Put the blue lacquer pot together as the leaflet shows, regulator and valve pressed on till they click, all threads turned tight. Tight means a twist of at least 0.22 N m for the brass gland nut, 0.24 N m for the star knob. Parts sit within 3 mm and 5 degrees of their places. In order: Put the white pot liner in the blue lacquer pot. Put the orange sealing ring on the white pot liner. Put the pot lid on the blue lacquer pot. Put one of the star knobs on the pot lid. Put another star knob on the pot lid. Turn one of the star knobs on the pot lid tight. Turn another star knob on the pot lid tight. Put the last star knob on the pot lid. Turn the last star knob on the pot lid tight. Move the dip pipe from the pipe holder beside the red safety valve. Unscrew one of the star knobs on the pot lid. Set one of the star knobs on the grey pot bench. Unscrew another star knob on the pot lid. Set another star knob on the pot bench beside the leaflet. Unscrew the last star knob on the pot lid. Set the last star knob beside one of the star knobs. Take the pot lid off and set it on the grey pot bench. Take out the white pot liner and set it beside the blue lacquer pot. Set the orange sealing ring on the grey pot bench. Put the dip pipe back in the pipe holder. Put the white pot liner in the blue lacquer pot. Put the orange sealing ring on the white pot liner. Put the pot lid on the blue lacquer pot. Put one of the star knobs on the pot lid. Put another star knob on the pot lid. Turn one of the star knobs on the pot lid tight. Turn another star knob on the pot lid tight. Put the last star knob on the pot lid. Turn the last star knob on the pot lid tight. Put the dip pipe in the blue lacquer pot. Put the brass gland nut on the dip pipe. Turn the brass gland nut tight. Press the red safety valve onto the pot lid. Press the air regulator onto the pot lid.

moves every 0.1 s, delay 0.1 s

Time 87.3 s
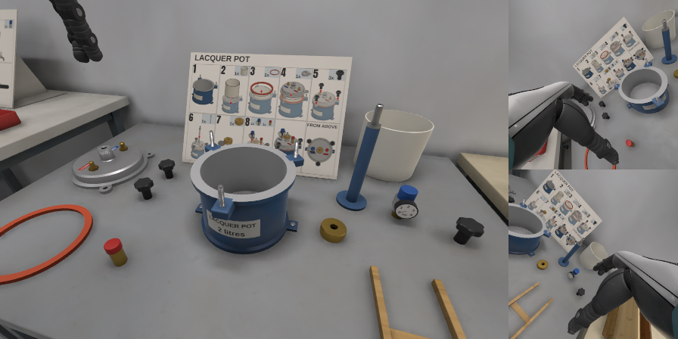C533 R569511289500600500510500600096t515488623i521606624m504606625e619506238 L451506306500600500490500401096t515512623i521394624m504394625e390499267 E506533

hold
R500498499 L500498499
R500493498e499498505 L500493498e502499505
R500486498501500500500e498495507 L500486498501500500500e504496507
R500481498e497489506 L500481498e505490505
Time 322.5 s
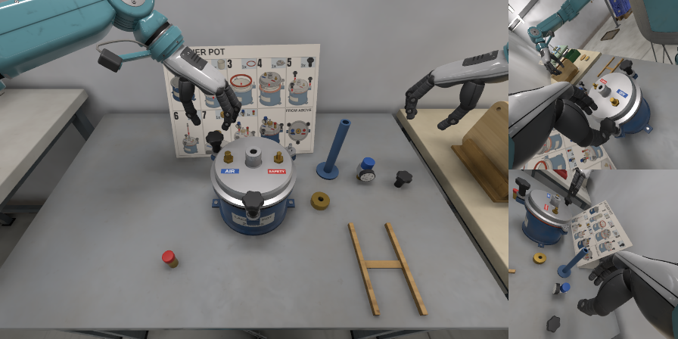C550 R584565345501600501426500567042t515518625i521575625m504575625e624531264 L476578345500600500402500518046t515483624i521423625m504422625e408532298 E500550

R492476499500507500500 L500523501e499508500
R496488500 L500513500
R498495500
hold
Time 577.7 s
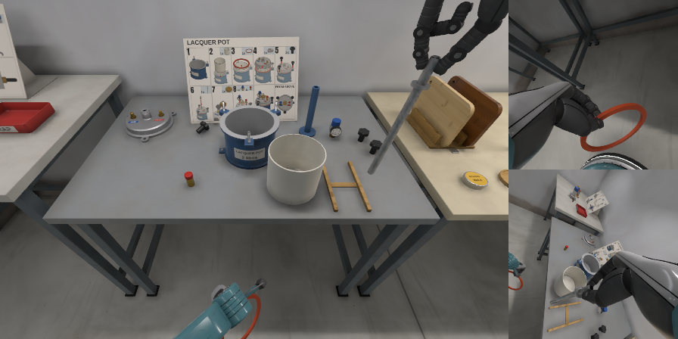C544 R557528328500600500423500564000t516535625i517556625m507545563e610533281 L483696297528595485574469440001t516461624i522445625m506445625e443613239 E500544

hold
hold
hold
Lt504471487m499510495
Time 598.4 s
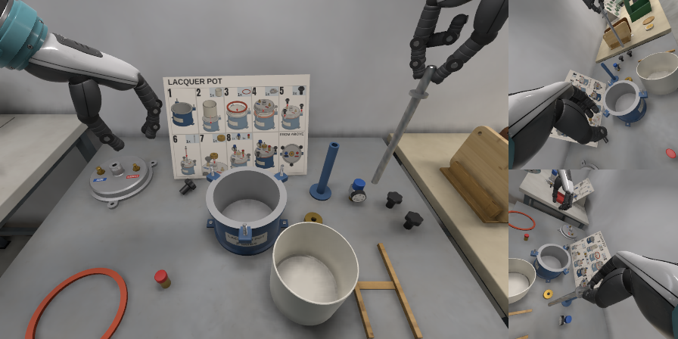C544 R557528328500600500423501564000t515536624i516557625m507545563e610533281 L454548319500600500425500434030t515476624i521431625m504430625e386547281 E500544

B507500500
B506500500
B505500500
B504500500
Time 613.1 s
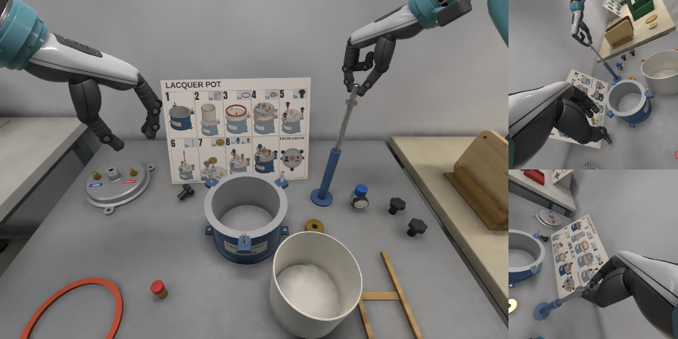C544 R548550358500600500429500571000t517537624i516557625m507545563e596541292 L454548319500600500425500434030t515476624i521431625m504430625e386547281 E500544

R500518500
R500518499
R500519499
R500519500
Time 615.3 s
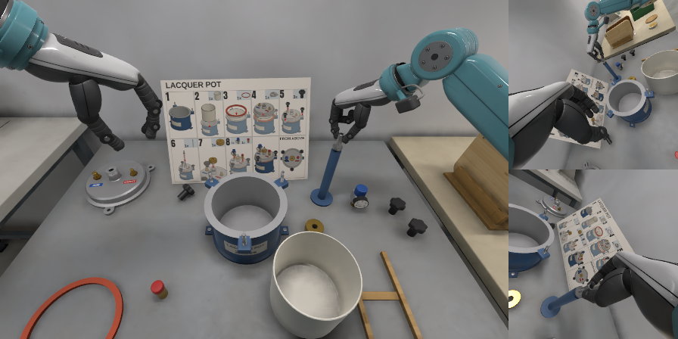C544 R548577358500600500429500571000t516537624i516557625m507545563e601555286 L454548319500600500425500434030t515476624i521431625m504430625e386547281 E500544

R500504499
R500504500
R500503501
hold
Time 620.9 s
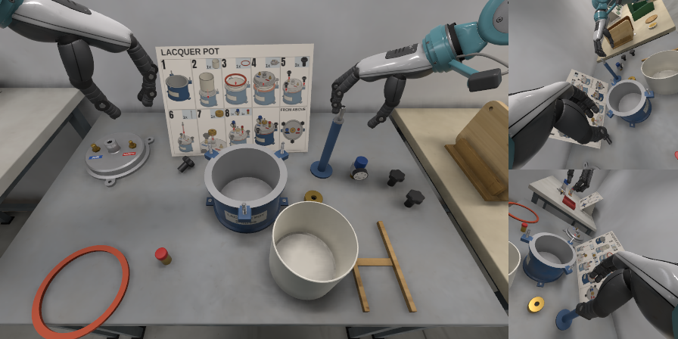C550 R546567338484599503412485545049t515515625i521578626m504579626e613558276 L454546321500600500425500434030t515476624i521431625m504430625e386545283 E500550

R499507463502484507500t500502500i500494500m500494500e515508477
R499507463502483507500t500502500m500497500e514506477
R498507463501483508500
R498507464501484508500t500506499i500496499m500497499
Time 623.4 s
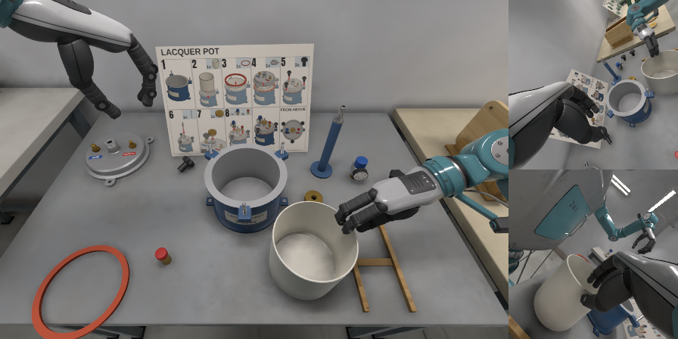C550 R542595296457590492412456484022t515529624i521565625m504566625e622572248 L454546321500600500425500434030t515476624i521431625m504430625e386545283 E500550

R500504500500499500500t500499500i500501500m500501500
Ri500501500m500500501
Rm500501501
hold
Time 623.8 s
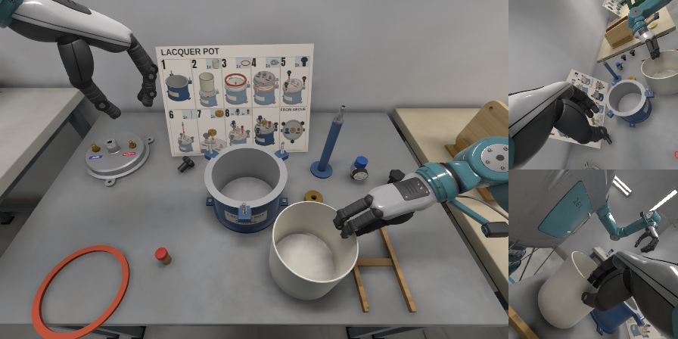C550 R542596296457590492412456483021t515529624i521565625m504566626e621572248 L454546321500600500425500434030t515476624i521431625m504430625e386545283 E500550

hold
Rt500504500i500496500m500494499
hold
hold
Rt500503500i500496500m500496500
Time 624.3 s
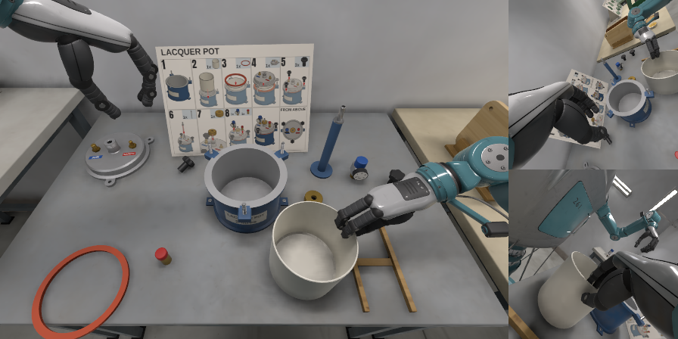C550 R542596296457590492412456483014t515532624i521562625m504560625e621572248 L454546321500600500425500434030t515476624i521431625m504430625e386545283 E500550

Rt500503500i500496500m500496500
Ri500496500m500496500
Rt500503500i500496500m500496500
Rt500503500i500496500m500501500
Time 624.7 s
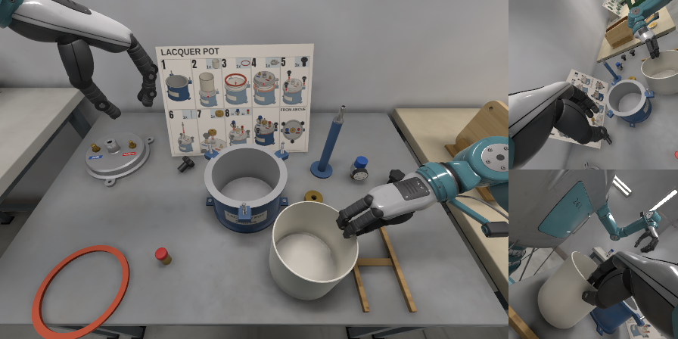C550 R542596296457590492412456483006t515535624i521557625m504556625e621572248 L454546321500600500425500434030t515476624i521431625m504430625e386545283 E500550

Rt500503500i500496500m500501500
Rt500504500i500495500
Rt500499500i500495500
Rt500503499i500498499m500499500
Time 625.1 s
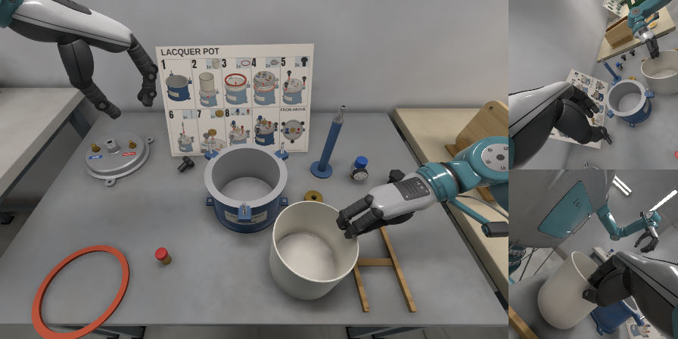C550 R542596296457590492412456484005t515536624i521554626m504557625e621572248 L454546321500600500425500434030t515476624i521431625m504430625e386545283 E500550

Rt500507497i500496497m500498499
Rt501509497i500496497m500497499
Ri500495498
hold
hold
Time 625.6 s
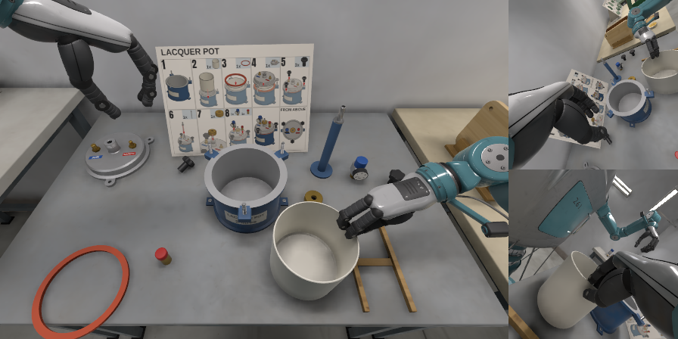C550 R542596296457590492412456484002t516538623i522554625m504556625e621572248 L454546321500600500425500434030t515476624i521431625m504430625e386545283 E500550

Rt501512496i499491496m500496498
Rt501517494i498488495m500494497
hold
hold
R500499501t502516494
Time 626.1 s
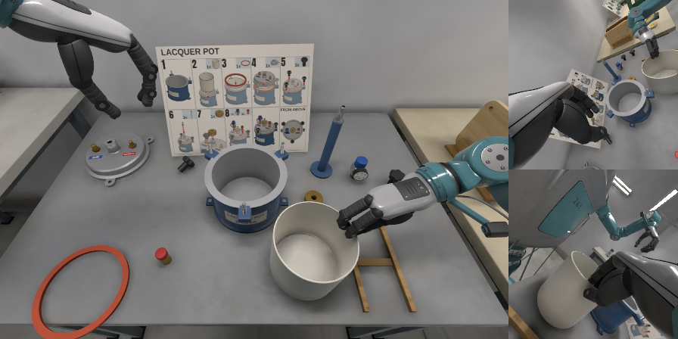C550 R542596296457590492412456483000t515539623i520553625m504556625e621572248 L454546321500600500425500434030t515476624i521431625m504430625e386545283 E500550

R500496501
R500490500
R500483500
R500475500
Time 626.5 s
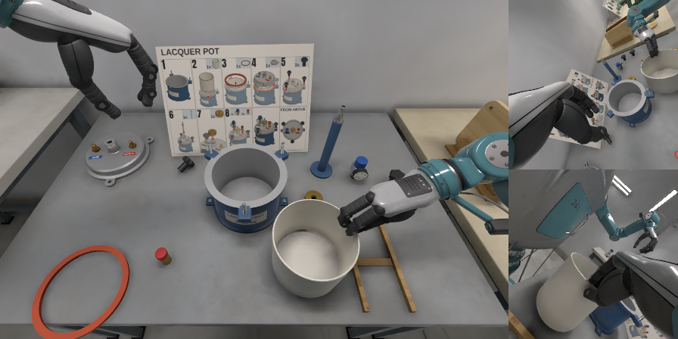C550 R542592296457590492412456484000t515539623i520553625m504556625e622571249 L454546321500600500425500434030t515476624i521431625m504430625e386545283 E500550

R500470500
R501468500
R500467500
R499467500
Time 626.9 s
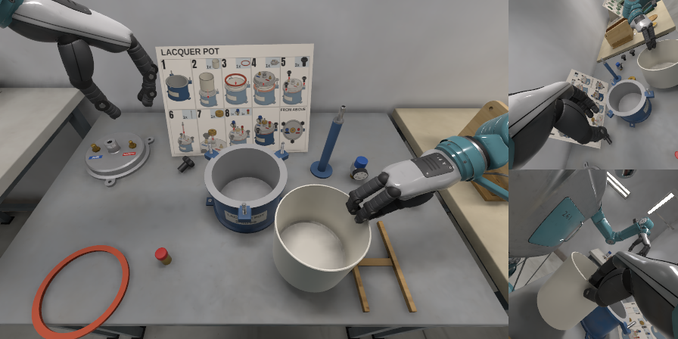C550 R542579296457590492412456484000t515539623i520554625m504556625e623567252 L454546321500600500425500434030t515476624i521431625m504430625e386545283 E500550

R499468501500501501500
R497468503
R495469505500502501500e497490515
R492470508500502500500
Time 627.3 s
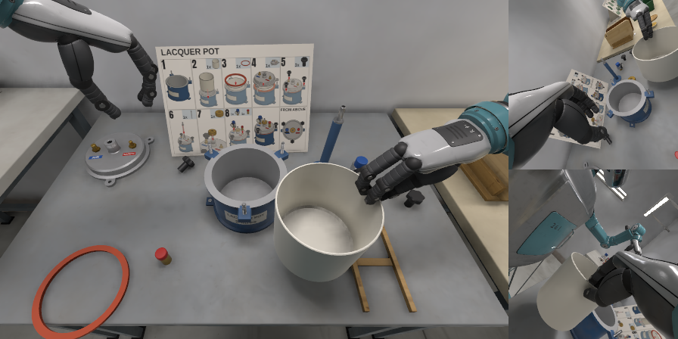C550 R541566297457590493411456485000t515539623i520553625m504556625e622564258 L454546321500600500425500434030t515476624i521431625m504430625e386545283 E500550

R489472512500504500500
R483473518499506501500
R478473524500508501500
R471477530500509501500
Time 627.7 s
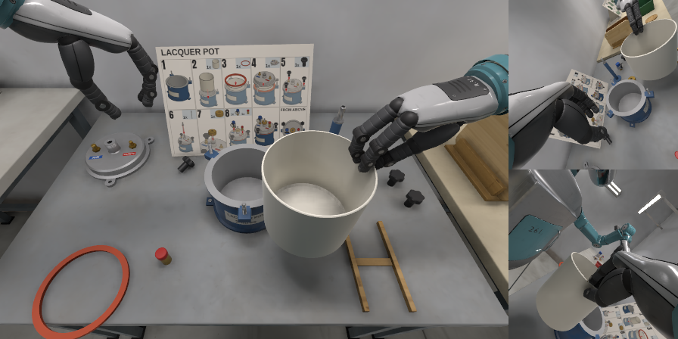C550 R533553306457590496410456493000t515539623i520553625m504556625e617561269 L454546321500600500425500434030t515476624i521431625m504430625e386545283 E500550

R466482535500511501500
R464487538500512501500
R464491538501512501500
R468497534501511501500
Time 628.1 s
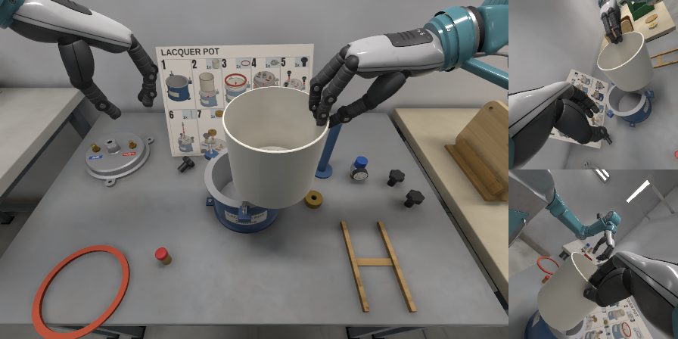C550 R518548322456590503411456508000t515539623i520554625m504556625e606558283 L454546321500600500425500434030t515476624i521431625m504430625e386545283 E500550

R474502527501510501500
R484511518501507501500
R492518509
R497523504
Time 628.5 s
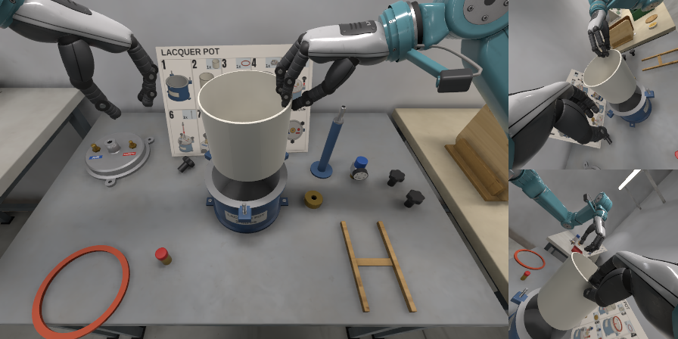C550 R512554329456590507412456515000t515539623i520554625m504556625e600559286 L454546321500600500425500434030t515476624i521431625m504430625e386545283 E500550

R499522501e504509493
R500521500
R500518499500501500500
R501512500
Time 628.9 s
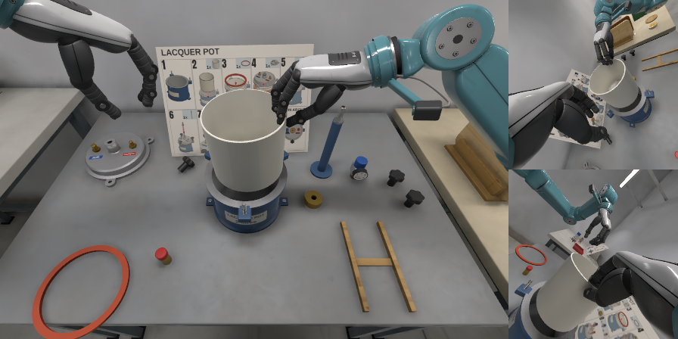C550 R511561329456590507412456515000t515539623i520554625m504556625e601563284 L454546321500600500425500434030t515476624i521431625m504430625e386545283 E500550

hold
Rt501515494
hold
hold
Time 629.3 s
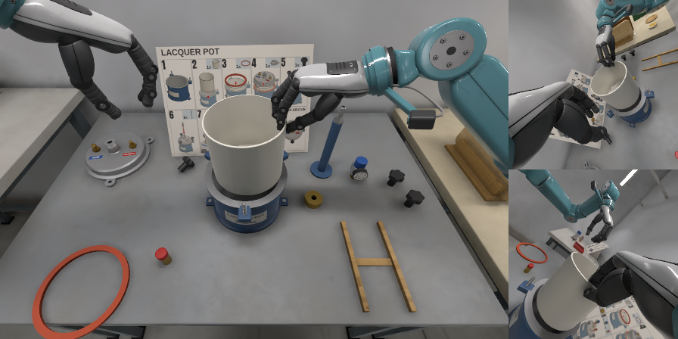C550 R512563329456590507412456515000t515539623i520554625m504556625e602564283 L454546321500600500425500434030t515476624i521431625m504430625e386545283 E500550

hold
hold
hold
R499500500500500501500
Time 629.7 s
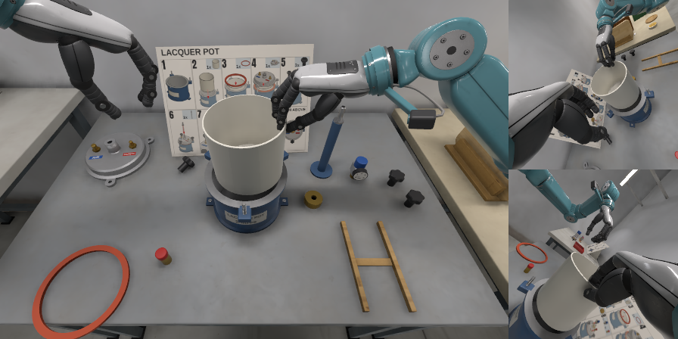C550 R512562329456590507412456515000t515539623i520554625m504556625e602564283 L454546321500600500425500434030t515476624i521431625m504430625e386545283 E500550

R499501500500500502500
hold
R500501499500500502500
R500502499
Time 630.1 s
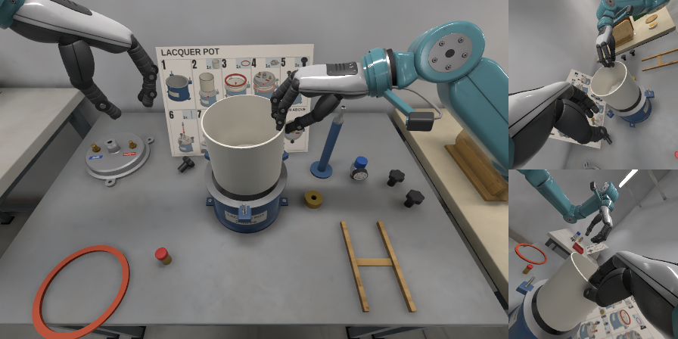C550 R511563329454589507413454515000t515539623i520554625m504556625e602565283 L454546321500600500425500434030t515476624i521431625m504430625e386545282 E500550

R500503499500500502500
R500503500
R500503500
R500504500
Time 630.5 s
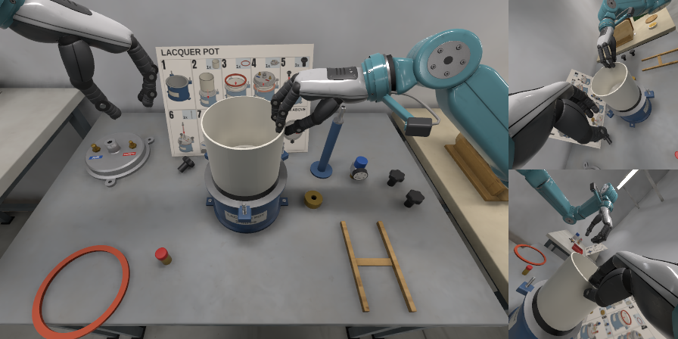C550 R511564329453588507413453515000t515539623i520554625m504556625e602566282 L454546321500600500425500434030t515476624i521431625m504430625e386545283 E500550

R500505500
R500505500
R500504500
R500504500
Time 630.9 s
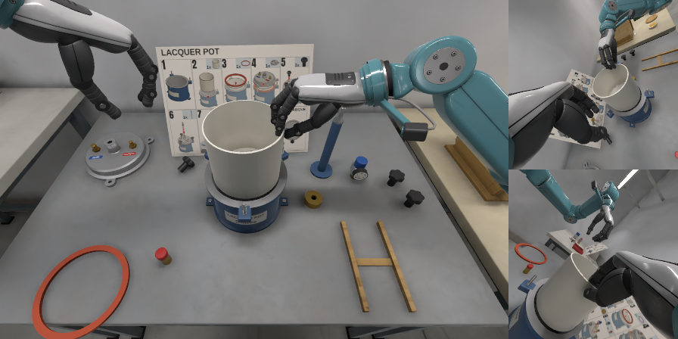C550 R511566329453588507413453516000t515539623i520554625m504556625e602567281 L454546321500600500425500434030t515476624i521431625m504430625e386545282 E500550

R500503500
hold
R500500500
hold
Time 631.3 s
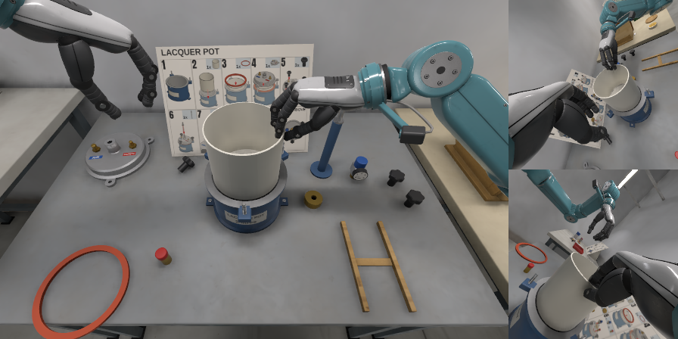C550 R511567329453588507413453516000t515539623i520554625m504556625e602568281 L454546321500600500425500434030t515476624i521431625m504430625e386545283 E500550

hold
R500509500
R500519499
R500527499
R500530500
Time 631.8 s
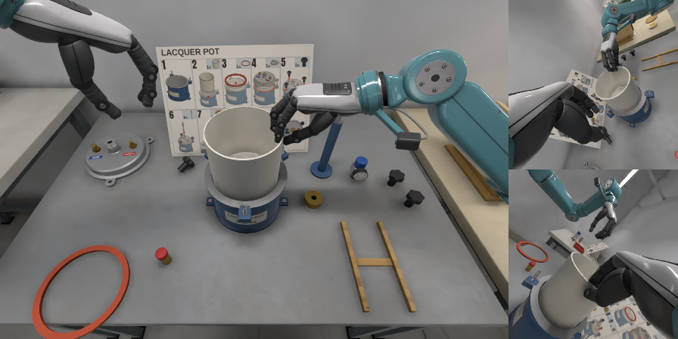C550 R511572329453588507413453516000t515539623i520554625m504556625e602571279 L454546321500600500425500434030t515476624i521431625m504430625e386545282 E500550

R500532500
R500532500i500487494m501494497
R500530499
R500526499
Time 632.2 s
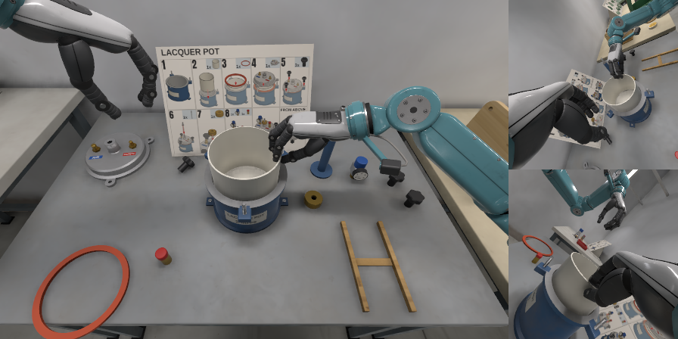C550 R511588328453588507413452515000t515539623i520553625m504556625e602577274 L454546321500600500425500434030t515476624i521431625m504430625e386545282 E500550

R500520500
R500514500
hold
hold
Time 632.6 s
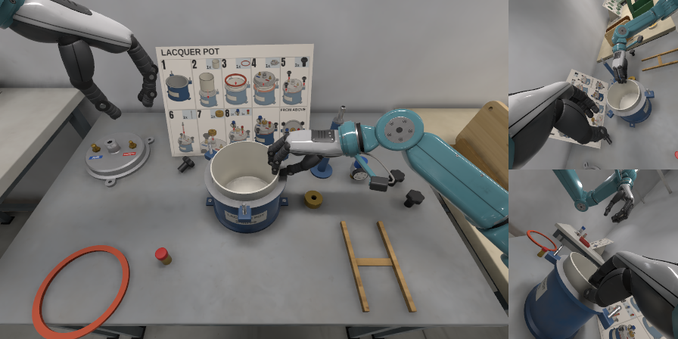C550 R511594328453588507413452516000t515539623i520553625m504556625e601580273 L454546321500600500425500434030t515476624i521431625m504430625e386545282 E500550

R500500500
hold
Li500499500
Lt500504501i500494502m500504498
Lt500515502i498483503m500517486
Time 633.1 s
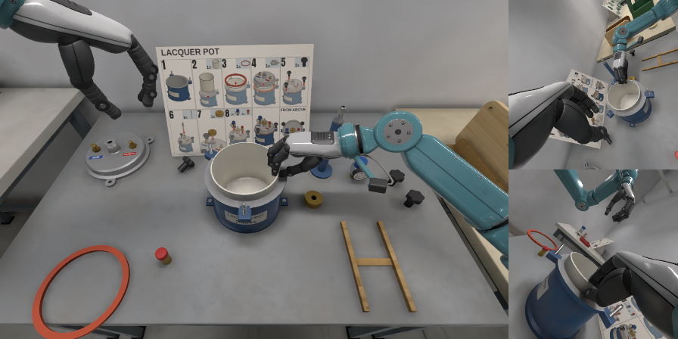C550 R511594328453588507413453516000t515539623i520553625m504556625e601580273 L454546321500600500425500434033t515478625i521427626m504433624e386545283 E500550

Lt500527501i496474501m501523470
Lt500530498i495472497m502519460
Lt500522496i496480495m502509466
Li498490497m501503483
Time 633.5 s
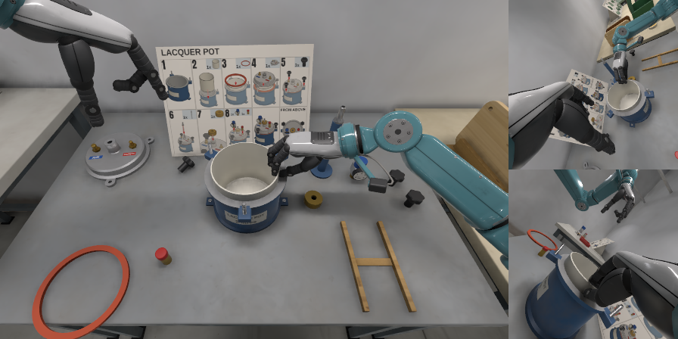C550 R511594328453588507413453516000t515539623i520553625m504556625e601580273 L454546321500600500425500434068t515509624i516397624m506456580e386545283 E500550

Lm500502493
Lm500500496
Lt500501500
Rt501513495i500489495 Lt500497501i500501500
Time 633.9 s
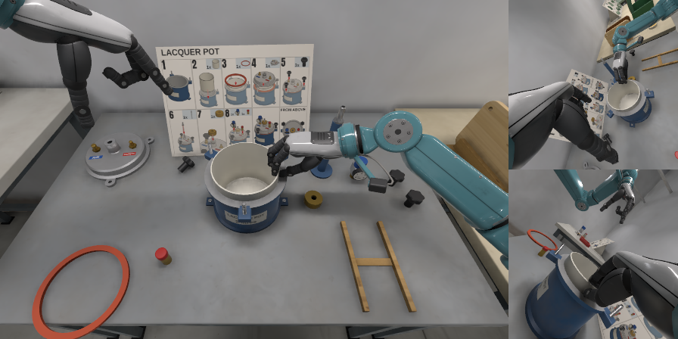C550 R511594328453588507413453516000t515539623i520553625m504556625e601580273 L454546321500600500425500434072t515512623i515395624m506456575e386545283 E500550

R500501500t500506498i500495498m500497499 Lt500487502i499506502m500500499
Rt500499500i500501500m500501500 Lt500484500i499511501
Lt500486497i500515499
R500500500t500498500i500501500m500502500 Lt500490491i500512496
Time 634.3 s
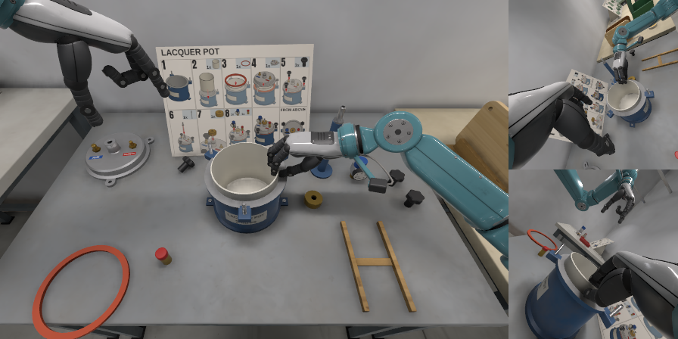C550 R511594328453588507413452516003t515539623i520556625m504558625e601580273 L454546321500600500425500434047t515495622i515409625m506456574e386545283 E500550

R500494500t500497500i500501499m500502499 L496505498500502500500t501488483i500510489
R500484500t500495500i500503499m500503499 L489511494500505500500i501511484
R501474500500500499500t500493501i500507500m500504500 L479520489500510500500t501489490i502511487
R504469501500500497500i501506501m500504501 L471529485500514500500t501489497i502510493
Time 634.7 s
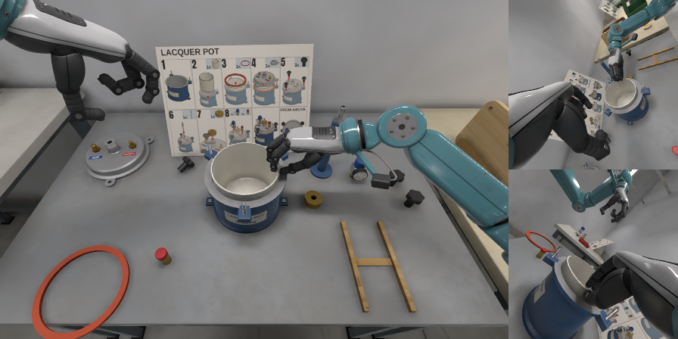C550 R511588328453588507413453516011t515534623i520559624m504561624e602577274 L449551318500600500420500440029t516484607i516422609m506456574e381548277 E500550

R511468502499500492500i501504501e507474515 L466535482500517500500i501510498
R519469503498500487500 L464537481500518500500t500498500i500505500
R525469504497500483500 L463538481500518500500t500501500i500505500
R527469504497500482500 L463538480499518501500t500501500
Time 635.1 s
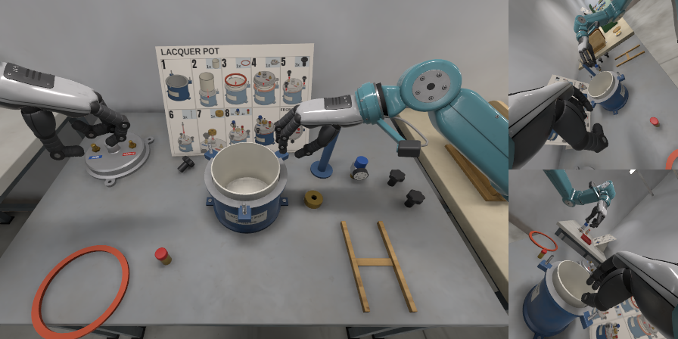C550 R519575329469595505406469517017t515530624i521563625m504563625e604565281 L434566311501600501408501462018t517477607i517431608m506456574e369552257 E500550

R527471504497500481500 L463538480499518501500t500499500
R526473505497500481500 L463538481500518500500t500496500
R522477504497500485500 L463538481500519500500t500498499i501503499
R516483502498500489500 L463538480500519501500t500500499i500501500
